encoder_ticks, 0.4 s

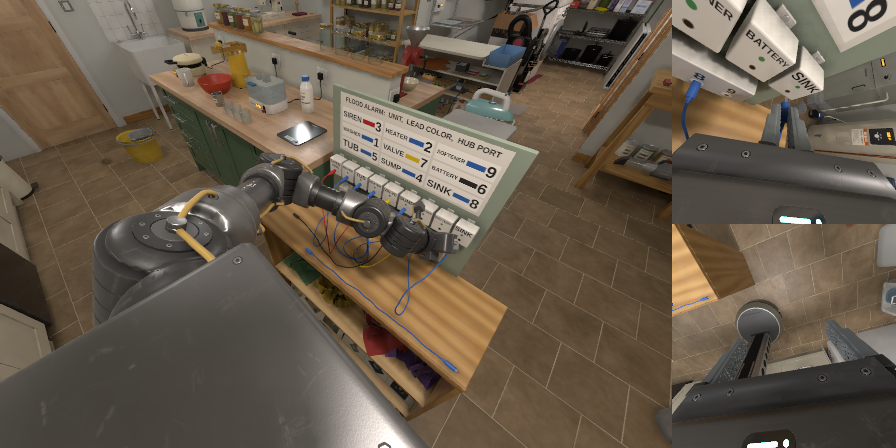R joints -20 134 30 127 -64 33 155, 391 -383 442, 0 0 -100, 0 -100 0, 110. L joints 59 45 -87 111 -9 -48 -53, 619 167 203, 79 -32 -53, 6 -82 57, 11. Torso joints 869. Base. Head 48 47. Camera 104 59 745, 46 51 -73, 74 -67 0
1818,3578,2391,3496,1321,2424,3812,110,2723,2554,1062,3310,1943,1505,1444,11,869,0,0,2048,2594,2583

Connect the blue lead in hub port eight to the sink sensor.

1816,3579,2392,3495,1321,2424,3812,110,2736,2543,1072,3265,1913,1543,1462,0,869,0,0,2048,2592,2583
